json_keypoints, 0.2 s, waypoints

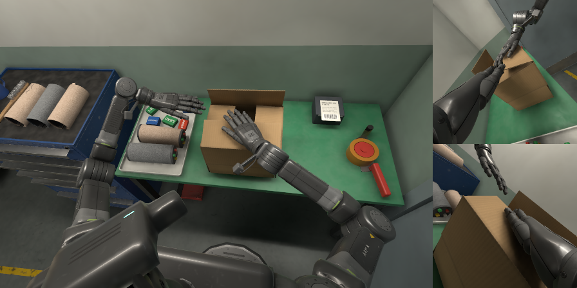R 507 -18 200, 37 28 -89, 71 53 46, 29, tips 56 104 74, 28 142 96, 4 153 102, -18 145 97, -39 122 86. L 550 208 244, 3 -29 -96, -11 95 -29, 29, tips 56 -104 74, 27 -144 97, 5 -153 102, -18 -145 97, -40 -123 85. Base. Camera 32 -105 945, 51 19 -84, 17 -98 -12
{"right": {"points": [463.2, -51.9, 306.4, 490.0, -31.0, 188.8, 524.7, -5.5, 211.3], "thumb": [55.9, 104.0, 74.1], "index": [27.6, 141.9, 96.1], "middle": [4.3, 153.3, 102.1], "ring": [-17.7, 145.1, 97.3], "little": [-39.4, 122.4, 86.1]}, "left": {"points": [546.2, 242.4, 358.5, 547.4, 231.5, 236.4, 552.9, 184.6, 250.7], "thumb": [55.6, -104.1, 74.1], "index": [27.2, -143.5, 96.5], "middle": [4.5, -153.4, 101.9], "ring": [-18.0, -144.6, 96.9], "little": [-39.6, -123.1, 85.4]}, "base": [0.0, 0.0, 0.000]}

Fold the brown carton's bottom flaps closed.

{"right": {"points": [471.2, -53.8, 291.8, 485.4, -32.9, 172.0, 522.3, -7.3, 190.7], "thumb": [55.9, 104.4, 74.2], "index": [27.3, 141.6, 98.1], "middle": [4.4, 153.7, 101.8], "ring": [-18.1, 145.0, 97.5], "little": [-39.8, 123.9, 83.7]}, "left": {"points": [544.6, 247.5, 363.3, 545.3, 237.8, 241.2, 551.5, 191.0, 254.9], "thumb": [55.6, -104.5, 74.1], "index": [27.1, -143.4, 96.7], "middle": [4.5, -154.0, 101.4], "ring": [-18.1, -144.7, 96.8], "little": [-39.5, -123.1, 85.4]}, "base": [0.0, 0.1, 0.000]}
